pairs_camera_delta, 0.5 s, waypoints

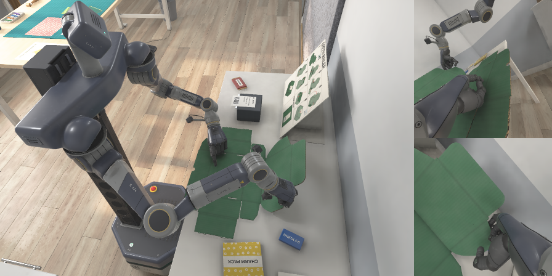R 242 213 974, -4 68 74, 100 0 5, 24, tips 17 21 106, 16 76 109, 6 43 74, -10 40 66, -21 39 60. L 41 87 1256, 14 92 37, -13 -36 93, 0, tips 33 -82 90, 29 -112 121, 6 -40 64, -10 -37 59, -22 -37 55. Base. Camera 973, -8 -67 -74

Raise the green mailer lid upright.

R: position x=-79 y=-53 z=-33 rotation rx=+0.2 ry=-0.7 rz=+0.2 grip=-3 thumb thumb_x=+0 thumb_y=+0 thumb_z=+0 index index_x=+0 index_y=-8 index_z=-2 middle middle_x=+1 middle_y=+0 middle_z=+0 ring ring_x=+0 ring_y=+0 ring_z=+0 little little_x=+0 little_y=+0 little_z=+0 | L: position x=+1 y=+8 z=+8 rotation rx=+1.8 ry=+0.1 rz=-0.2 thumb thumb_x=+0 thumb_y=+12 thumb_z=+12 index index_x=-1 index_y=+8 index_z=+3 middle middle_x=+0 middle_y=+0 middle_z=+0 ring ring_x=+0 ring_y=+0 ring_z=+0 little little_x=+0 little_y=+0 little_z=+0 | base forward=+0 left=+0 turn_left=+0.0
